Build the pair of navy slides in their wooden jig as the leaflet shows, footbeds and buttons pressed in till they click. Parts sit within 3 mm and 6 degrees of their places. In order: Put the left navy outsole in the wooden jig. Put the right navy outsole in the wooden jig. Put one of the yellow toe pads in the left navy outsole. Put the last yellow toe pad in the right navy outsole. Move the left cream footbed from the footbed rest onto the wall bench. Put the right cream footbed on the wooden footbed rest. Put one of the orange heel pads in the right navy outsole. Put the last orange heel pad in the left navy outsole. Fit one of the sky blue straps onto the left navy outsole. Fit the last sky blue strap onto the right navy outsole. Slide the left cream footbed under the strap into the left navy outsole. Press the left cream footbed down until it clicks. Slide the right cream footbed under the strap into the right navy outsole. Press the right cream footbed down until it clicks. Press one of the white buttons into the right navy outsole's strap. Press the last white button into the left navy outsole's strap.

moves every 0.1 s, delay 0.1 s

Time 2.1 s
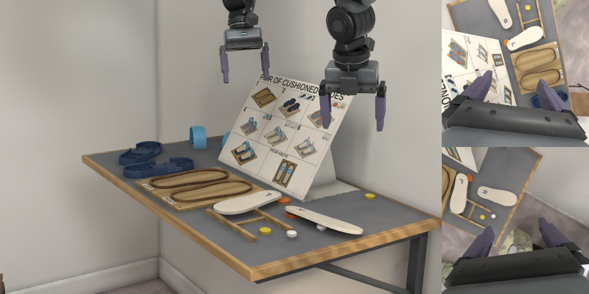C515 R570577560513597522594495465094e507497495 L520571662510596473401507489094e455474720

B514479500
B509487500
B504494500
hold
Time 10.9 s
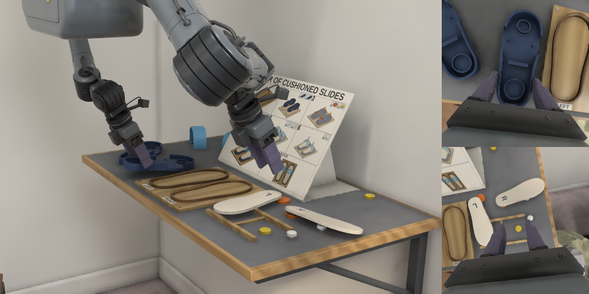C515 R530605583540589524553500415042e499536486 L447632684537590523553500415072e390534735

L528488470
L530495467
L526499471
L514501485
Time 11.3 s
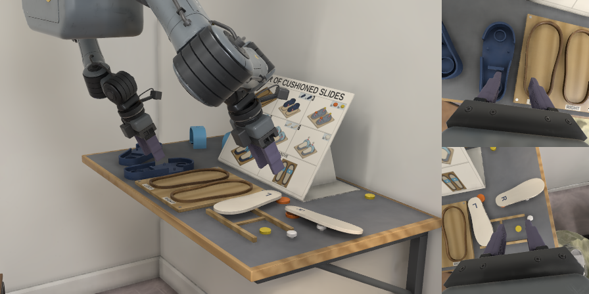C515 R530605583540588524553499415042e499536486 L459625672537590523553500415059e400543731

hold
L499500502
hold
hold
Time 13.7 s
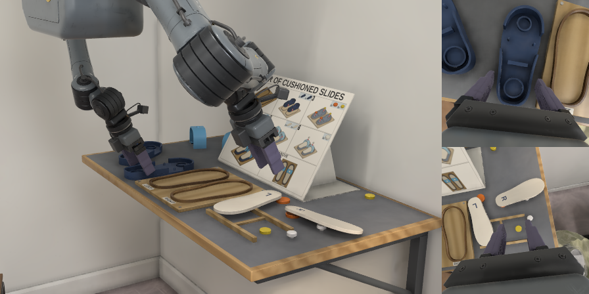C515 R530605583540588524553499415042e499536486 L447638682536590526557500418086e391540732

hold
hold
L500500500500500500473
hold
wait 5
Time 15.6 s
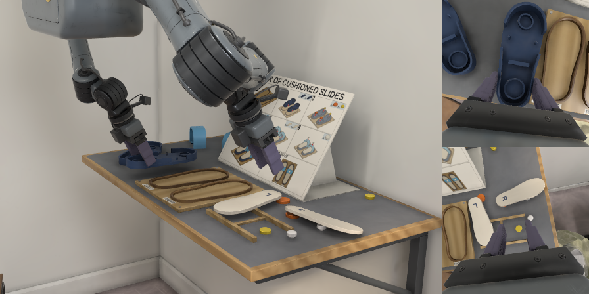C515 R530605583540588524553500415042e499536486 L450629679536590525557500418071e392539732

L535492465500503500500
L535500465500502500500
L531505468500502500500
L521509478
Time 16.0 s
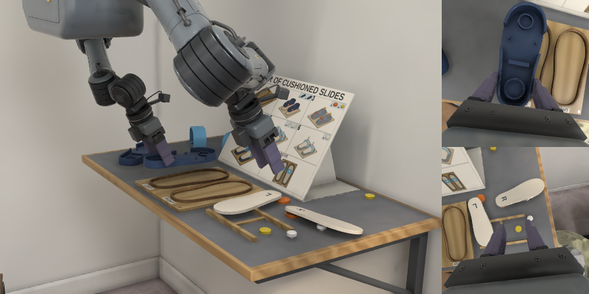C515 R530605583540588524553499415042e499536486 L465626664537590524554500416071e407549726

L512510488
L505507496
L502504499
hold
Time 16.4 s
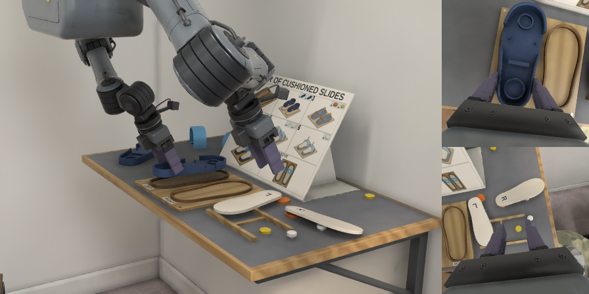C515 R530605583540588524553499415042e499536486 L470630659537590524553500415071e409557720

L500501500
hold
hold
hold
L500505501
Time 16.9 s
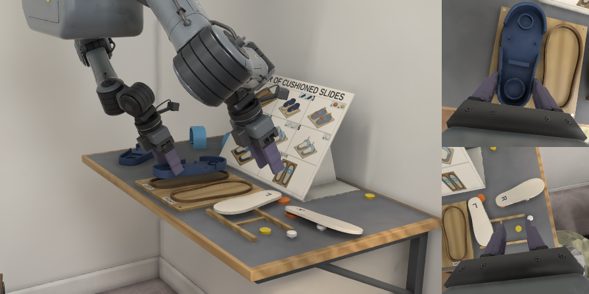C515 R530605583540588524553500415042e499536486 L470630659537590523553500415071e408557719

L500511502
L499512501
L500509500
L501508501
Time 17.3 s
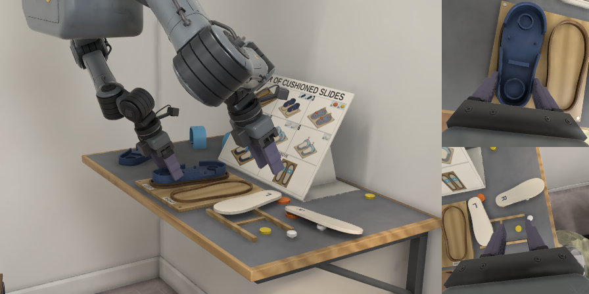C515 R530605583540589524553500415042e499536486 L469634660537590523553500415071e406559718

L500507500
L499504500
L500501500
hold
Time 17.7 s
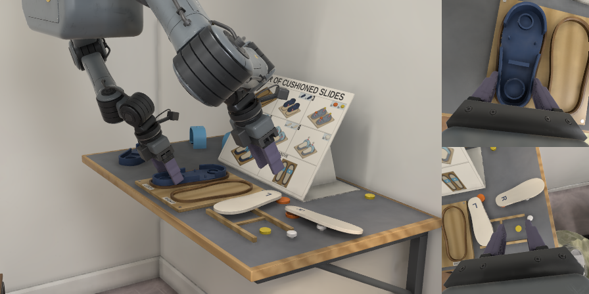C515 R530605583540588524553500415042e499536486 L470637660537590524553500415071e405559717

hold
L500501500500500500512
hold
hold
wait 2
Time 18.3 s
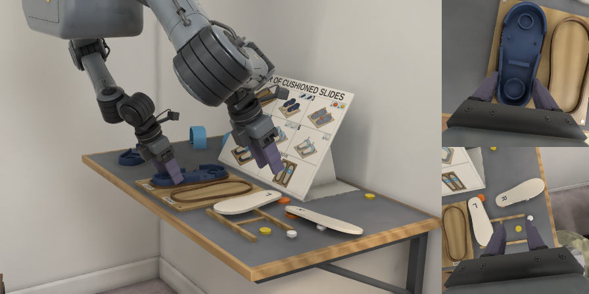C515 R530605583540588524553500415042e499536486 L469637660537590524553500415074e405560717

hold
hold
hold
L501489498
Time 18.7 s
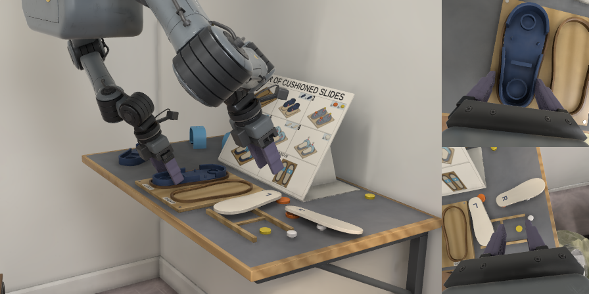C515 R530605583540588524553500415042e499536486 L469637661537590524553501415082e404559717

L499478503500499500500
L492472516501495500500
L484472527501491500503
L479478535501488500500
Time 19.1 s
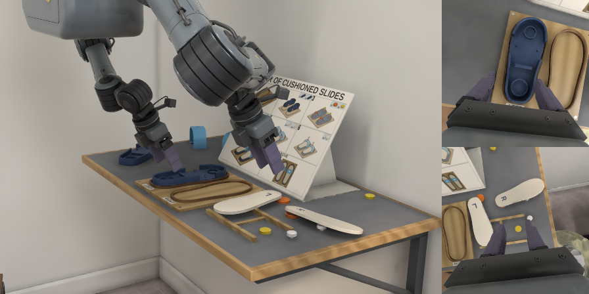C515 R530605583540588524553500415042e499536486 L467627665536590526557501418083e408554722

L475487540501485501500e483476518
L474494543501484500500e473480514
L473498544502484499500e465482511
L474499546502484499500e458485505
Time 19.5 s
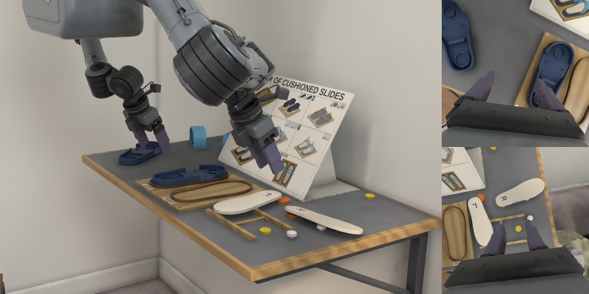C515 R530605583540589524553500415042e499536486 L456622683529589534574501433086e401543731

L474500545502484498500e446488497
L474502544503484498500e441486493
L474503545503485498500e446479492
L476505542503487498500e458479493
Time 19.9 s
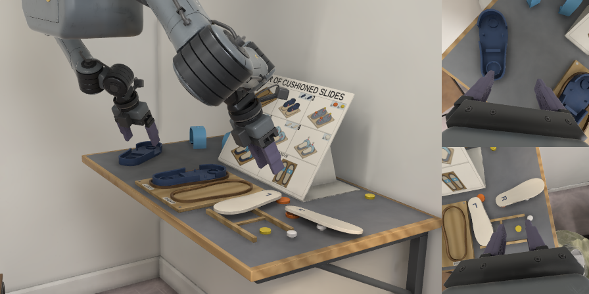C515 R530605583540589524553500415042e499536486 L444622702522587544588501453086e378536731

L479507537503488498500e472484494
L487510525502492498500
L494510514501496498500
L498507506
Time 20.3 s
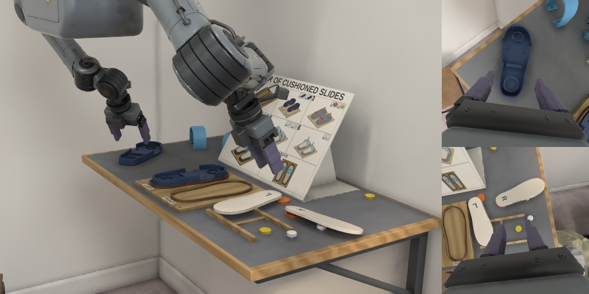C515 R530605583540589524553500415042e499536486 L436626716517585550594500467086e365529728

L499504502500499500500
hold
hold
hold
L500509499
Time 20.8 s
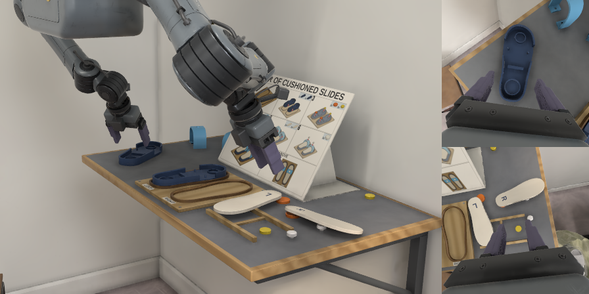C515 R530605583540588524553500415042e499536486 L436627717517585550595500468086e364529728

L500517499
L500519500
L500518500
L500516500
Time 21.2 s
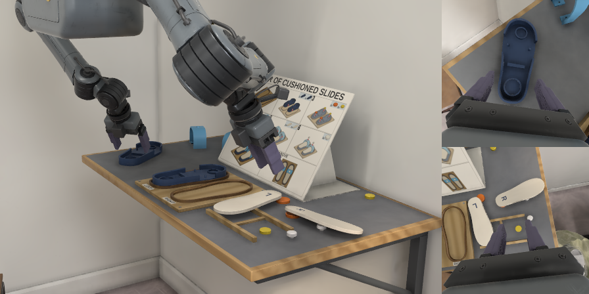C515 R530605583540588524553499415042e499536486 L436633717517585550595500468086e366533727

L500513500
L499507500
L499502500
hold
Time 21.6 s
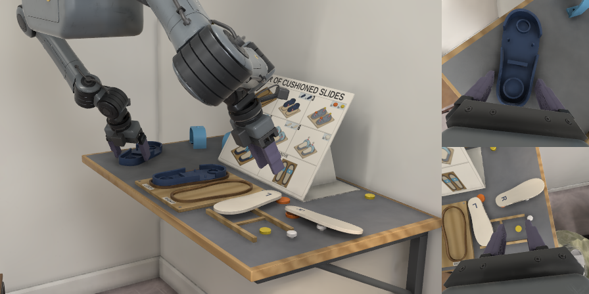C515 R530605583540588524553499415042e499536486 L436639717517585550595500468086e367537725

L501500500500500500473
hold
L500500500
hold
hold
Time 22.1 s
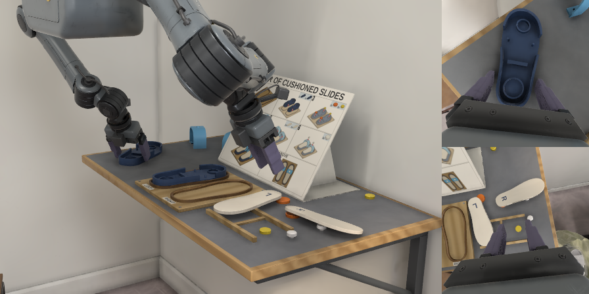C515 R530605583540588524553500415042e499536486 L436639717517585550595500468084e367537725

hold
hold
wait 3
L500489499
L502478497
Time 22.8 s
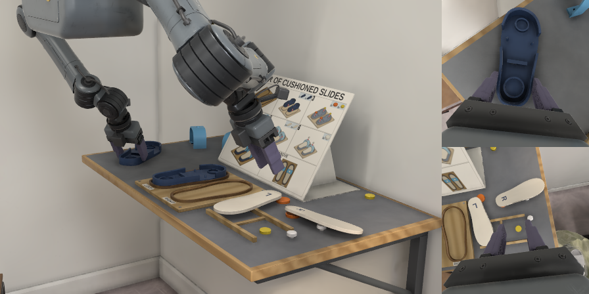C515 R530605583540588524553500415042e499536486 L436639717517585550595500468070e367537725

L508472489500503501500
L514473479500506501500
L515481476500505500500
L513491479499504500500
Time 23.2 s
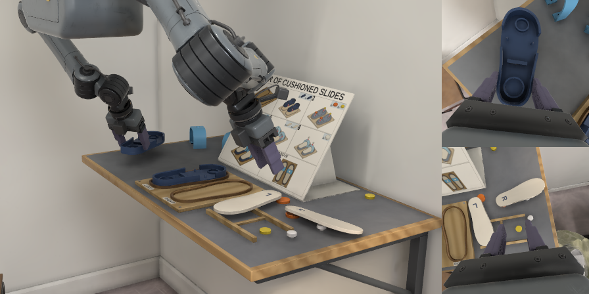C515 R530605583540588524553500415042e499536486 L439628712518585549593500464070e368535727

L512495482500505500500e534517505
L511495482500505500500e551517507
L512497481499504500500e565508509
L512499484500503501500e570498511
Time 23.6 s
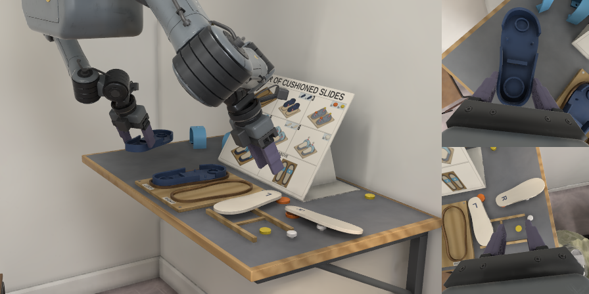C515 R530605583540588524553500415042e499536486 L444624702522586546590500457070e384541729

L510499488501503501500e566491509
L509499487500504501500e551489503
L509499485500504500500e536492501
L511499481500504500500e527493500
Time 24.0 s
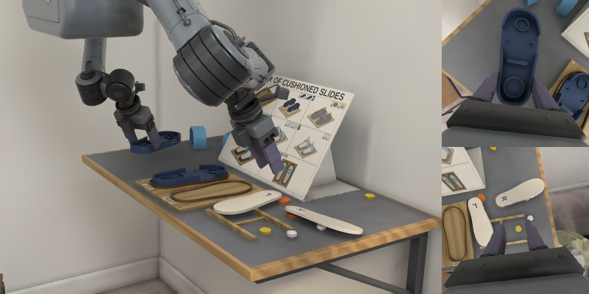C515 R530605583540588524553499415042e499536486 L448624696524586545588500452070e412539733

L517499470499507501500e528497495
L524499459499510500500e528505490
L527499454499511500500e523511486
L527499454499511500500e514517484
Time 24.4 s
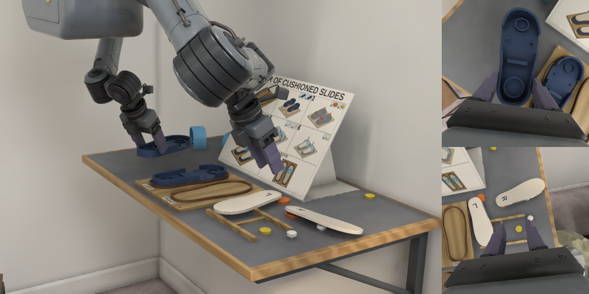C515 R530605583540588524553500415042e499536486 L456623683529586542582500443070e425538730

L526499455499510500500e509521483
L526499455500511499500e508522481
L526499455500511499500
L527500457500511499500
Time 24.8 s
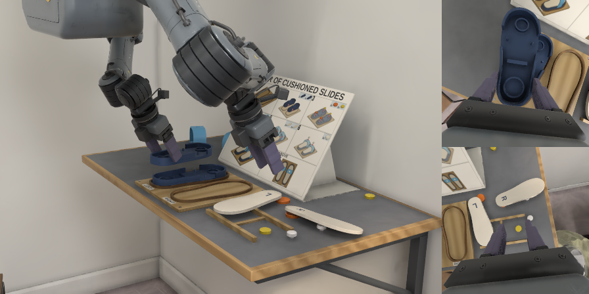C515 R530605583540589524553499415042e499536486 L468623663535586536572500430070e431546722

L526501458500510499500
L524503459501510499500
L522507462501509499500
L519510468500508499500
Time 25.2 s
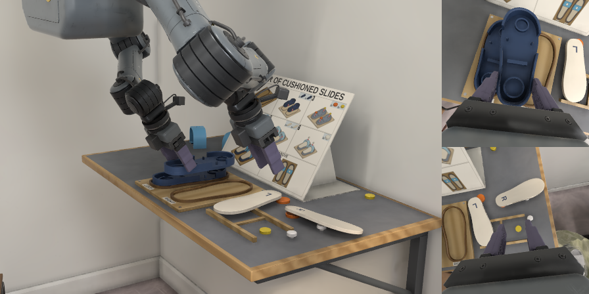C515 R530605583540588524553499415042e499536486 L479624644541585531560500420070e438556710

L512512479500505499500
L506511490500503499500
L503507496
L501504499
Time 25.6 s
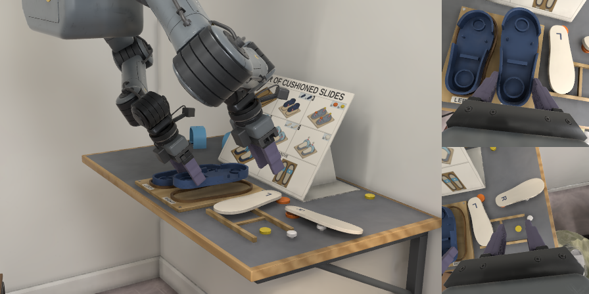C515 R530605583540588524553499415042e499536486 L485629634545585528553500415070e439561702

hold
hold
hold
L499506501500501500500
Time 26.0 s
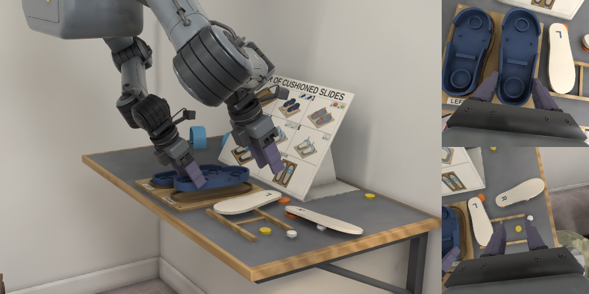C515 R530605583540588524553500415042e499536486 L485630633545585528553500415070e439561701

L499511501500502500500
L499511500500502500500
L500510500
L500508500
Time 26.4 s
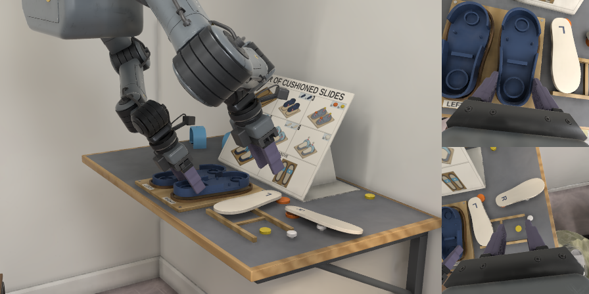C515 R530605583540588524553500415042e499536486 L485634634546585527551500414070e438562701

L500507500
L500505500
hold
hold
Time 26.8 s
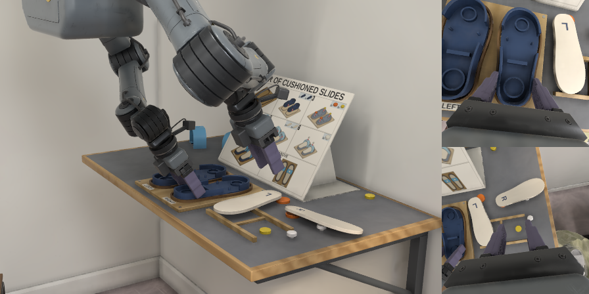C515 R530605583540588524553500415042e499536486 L485636633546585527551500414070e437563700

L500500500
hold
hold
hold
hold
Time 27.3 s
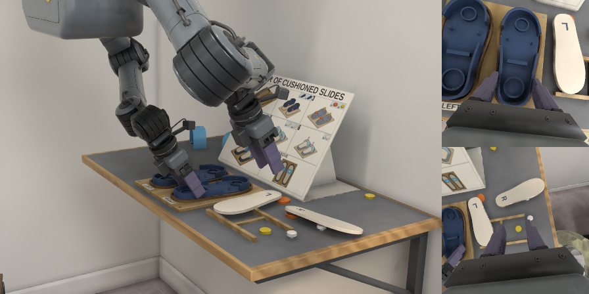C515 R530605583540588524553500415042e499536486 L485636633546585527551500414070e437563700

hold
hold
hold
L500500500500500500513
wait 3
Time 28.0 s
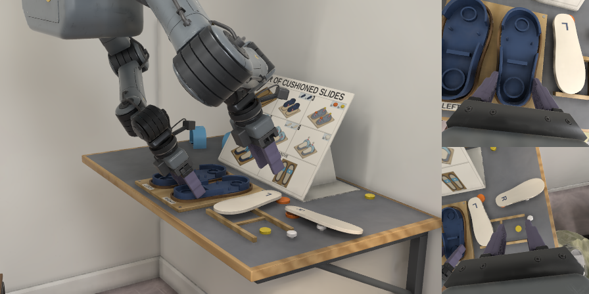C515 R530605583540588524553500415042e499536486 L485636633546585527551500414070e437563700

hold
hold
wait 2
R500508500 L500488501
R500518501 L499476504
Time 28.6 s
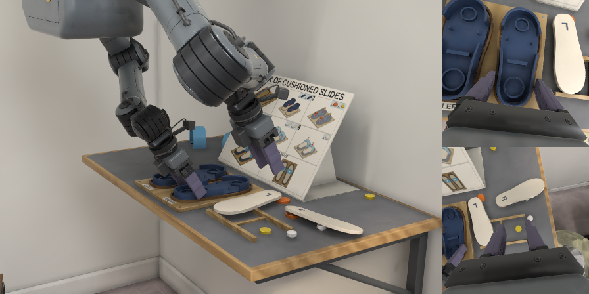C515 R530605583540588524553500415042e499536486 L485636634546585527551500414083e437563700

R499529501 L495470516500499501500
R499536501 L491468528500498501493
R499537500 L488473538499497501500
R500533500 L486480544499497502500
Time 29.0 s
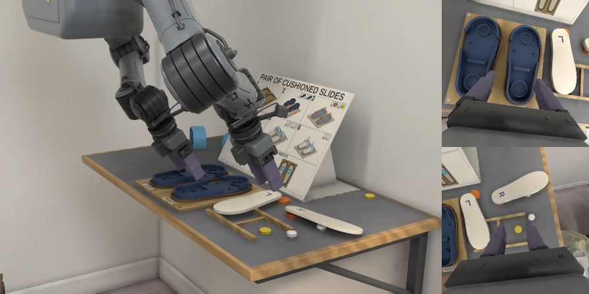C515 R530617583539589524553500415042e493540486 L483624640545585527552500415083e436558709

R500524500 L484485548499496502500e462481535
R499514500 L483489549499496501500
R500507500 L484491550499496501500
R500504500 L484492548499496501500
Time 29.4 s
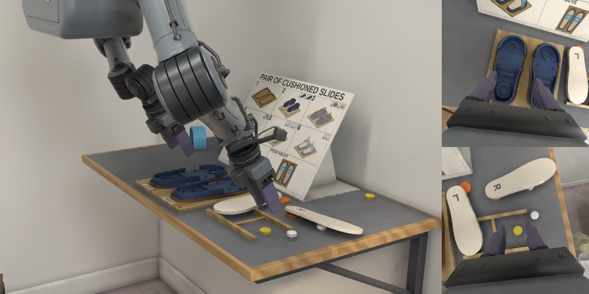C515 R530628583540588524553500415042e490544488 L476616661541587527557499418076e419550724

L487494537500497501500
L493496524e459506492
L497496519500499500500e464511486
L496497518500498500500e462512481
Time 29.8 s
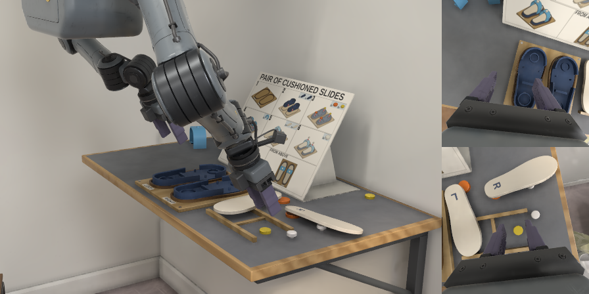C515 R529629583540588524553500415042e490545488 L470613677538588528560500420076e392549725

R499501500 L495497518e459515474
L496496518500499500500e458519463
L496497519
L495497520500498500500
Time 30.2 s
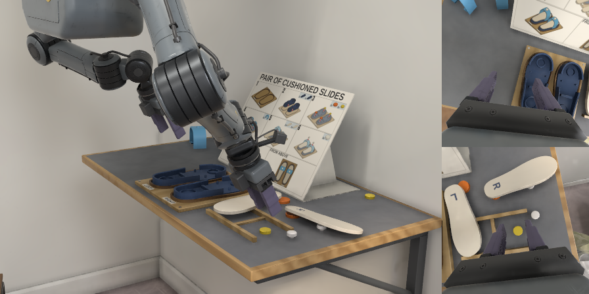C515 R529629583540588524553500415042e490545488 L468612685537589528561499421076e374557713

L494497520
L495497521500498500500
L494497521500498500500
L494496524500498500500
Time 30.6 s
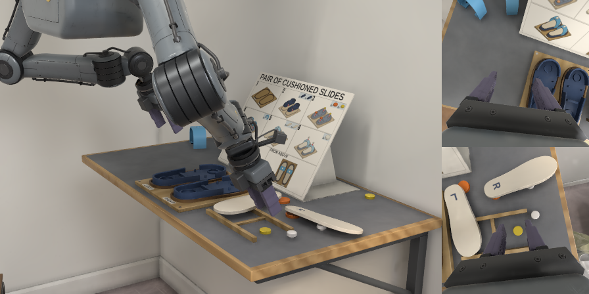C515 R529629583540589524553500415042e490545488 L466610693536589528563499422076e359566683

L492495528500497500500
L491495529500497501500
L490496527500498501500
L492496524500498500500
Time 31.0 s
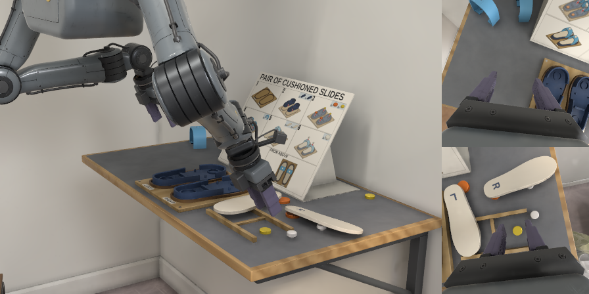C515 R529629583540589524553499415042e490545488 L462608704534590529565500424076e365572646

L494498514
hold
L499499503
hold
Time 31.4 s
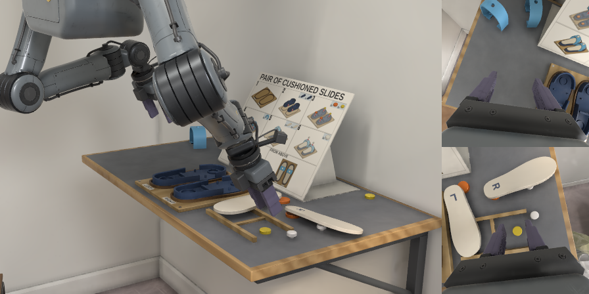C515 R530629583540588524553499415042e490545488 L460607711533590529567499426076e380574631

hold
R501505499
R500513500e494507503
R500517501501500500500e492510504
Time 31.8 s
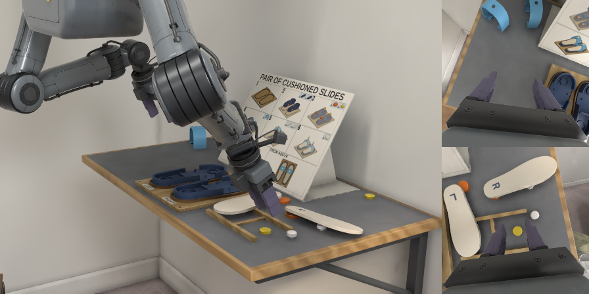C515 R530630583540588524553499415042e490545488 L460607711533590529567500426076e380574631

R500518501
R500517499
R500514499
R500509500
